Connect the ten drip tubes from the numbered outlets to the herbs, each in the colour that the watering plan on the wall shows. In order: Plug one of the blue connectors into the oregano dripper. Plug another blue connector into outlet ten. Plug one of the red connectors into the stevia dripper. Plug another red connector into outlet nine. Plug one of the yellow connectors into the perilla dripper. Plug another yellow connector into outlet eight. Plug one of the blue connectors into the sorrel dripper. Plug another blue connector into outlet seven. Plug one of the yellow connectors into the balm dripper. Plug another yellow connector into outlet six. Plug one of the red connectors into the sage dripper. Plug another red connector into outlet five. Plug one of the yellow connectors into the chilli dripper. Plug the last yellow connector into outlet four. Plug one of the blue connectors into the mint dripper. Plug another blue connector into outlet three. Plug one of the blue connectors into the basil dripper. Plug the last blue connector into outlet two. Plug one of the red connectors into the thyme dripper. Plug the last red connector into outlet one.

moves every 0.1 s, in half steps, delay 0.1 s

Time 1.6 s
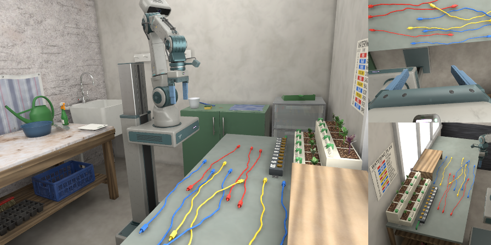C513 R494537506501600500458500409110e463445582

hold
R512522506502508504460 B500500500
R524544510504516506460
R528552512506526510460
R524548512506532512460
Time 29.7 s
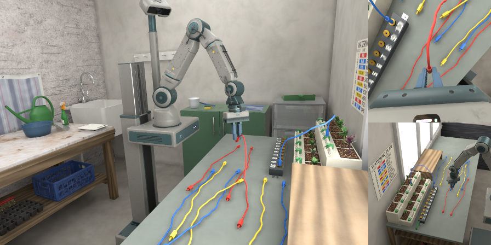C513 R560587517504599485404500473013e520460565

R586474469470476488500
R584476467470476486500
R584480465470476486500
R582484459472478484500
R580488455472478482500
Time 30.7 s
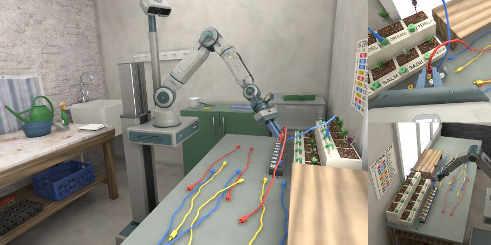C513 R601580494542575449423499436013e536471571

R561542439484482482500
R548550452490488488500
R530546468
R514528484498500498500
hold
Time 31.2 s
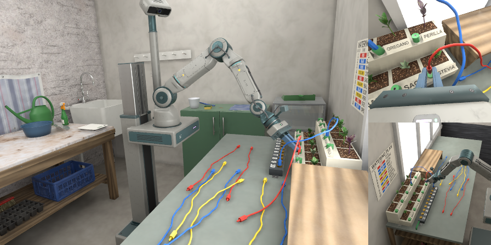C513 R614590482555564447430500428013e546485560

hold
hold
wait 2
R500502500
R500506500
R500512500
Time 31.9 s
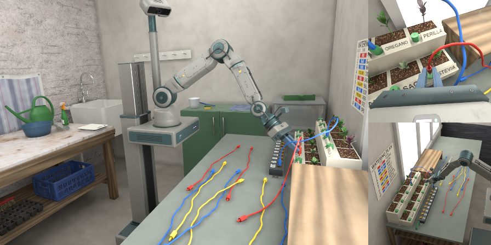C513 R614591482555564446430500428013e547487560

R500516500
R500522500
R500526500
R500528500502500502500
R500532500504500504500
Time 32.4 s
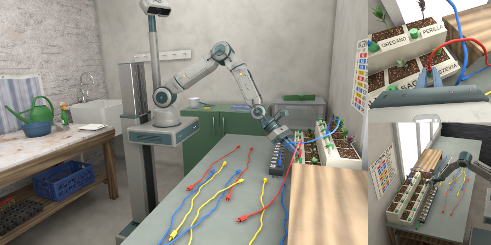C513 R614595482555564446430500428013e549489559

R500530500
hold
R498512500502500504500
R498504500502500502500
R498500500500500502500
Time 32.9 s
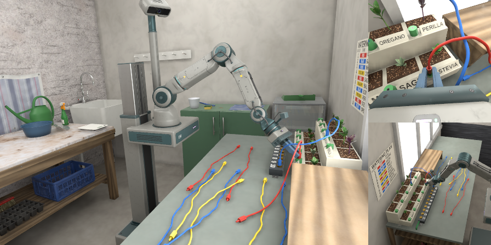C513 R614596482555563446430500428013e550491559

R498498500
R498498500500500500500
hold
hold
hold
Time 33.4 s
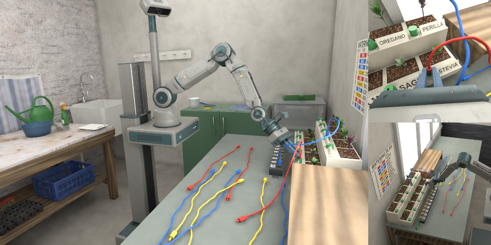C513 R614596482556563446430500428013e550490559

R498500500500500500511
hold
hold
hold
R498498504
R484476516
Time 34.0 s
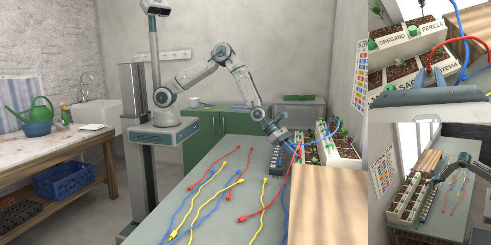C513 R614596482555563446430500428024e550490559

R466452532502498502500
R448440550506494510500
R439446561510488520500
R435460563512484528500
R433474559512482532500
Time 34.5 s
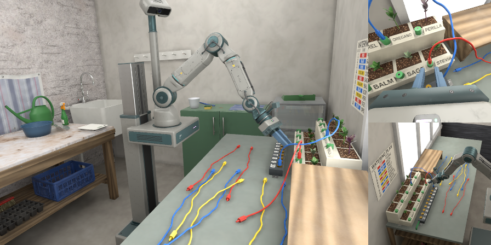C513 R604586491553569451433498425024e539476563

R428486543508480534500
R426494521506480536500
R434502483504482538500
R446508449502482538500
R457514428500480536500
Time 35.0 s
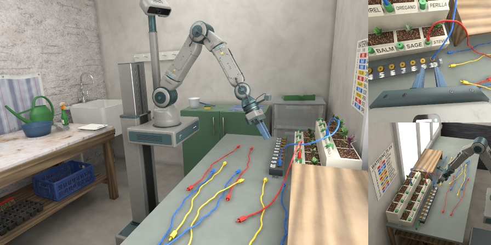C513 R586582499537586464449486415024e523464556

R463514422498478534500
R467516424498478534500
R469516424498478532500
R469516424500476532500
R467514424500474532500
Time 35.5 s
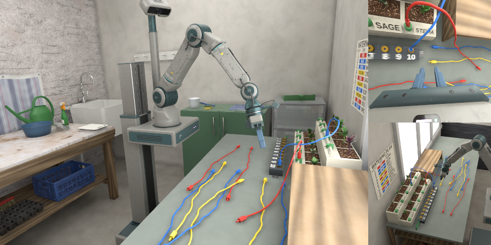C513 R576586480515594468472473408024e518469538

R469514424502474530500
R469514424504476530500
R467516424506476530500
R469516426506476530500
R469514426508476530500
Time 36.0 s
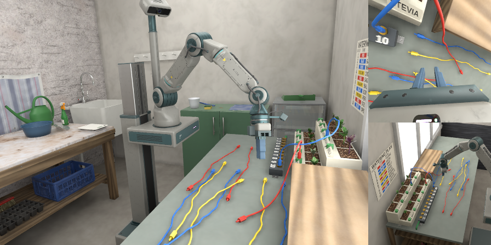C513 R568590460495596473502473404024e518480523

R469514426508478532500
R467516426508478532500
R469516426508480532500
R469516422506480534500
R467516422502480534500
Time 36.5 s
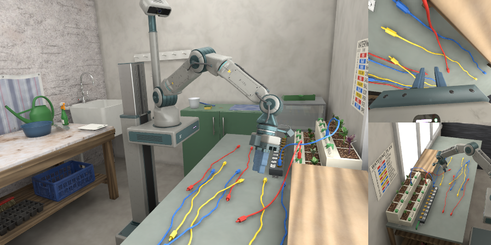C513 R559594441473594478528485405024e521498511

R467518422500480534500
R465520422498480534500
R465534422494482532500
R465544426492484528500
R472552448494488518500
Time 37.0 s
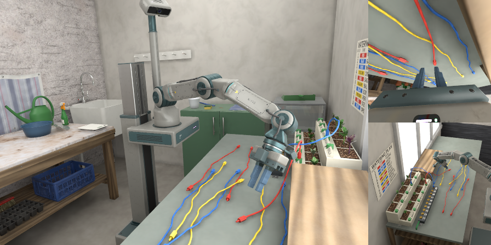C513 R550599421450582472547498412024e527527504

R482552472496494510500
R492532488
R498516496
hold
hold
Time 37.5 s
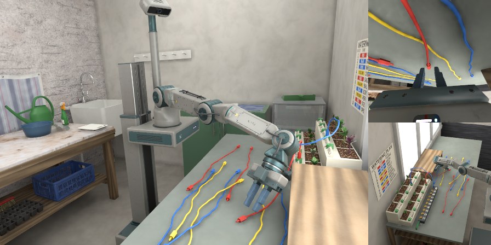C513 R546609414445577467552500414024e527551504

R482504490500498500500
R464510484
R462516482
R476528488
R490526494
